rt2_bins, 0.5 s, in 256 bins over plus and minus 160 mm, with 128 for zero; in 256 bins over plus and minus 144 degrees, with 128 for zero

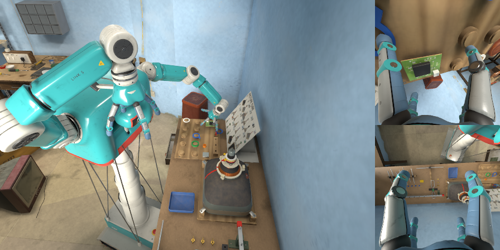R 365 -245 1418, 0 0 -100, 48 88 1, 126, tips 0 -73 123, 72 0 123, 0 72 123, -72 0 123. L 292 621 777, -46 21 -86, -43 -90 1, 126, tips 0 72 123, 95 0 109, 0 -73 123, -93 0 111. Base. Camera 706 -630 1806, -33 70 -63, 91 42 -1

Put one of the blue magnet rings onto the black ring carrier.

0 128 128 128 128 128 128 0 128 128 128 128 128 128 128 128 128 128 128 128 112 120 129 128 128 128 0 128 128 128 128 128 128 128 128 128 128 128 128 128 128 128
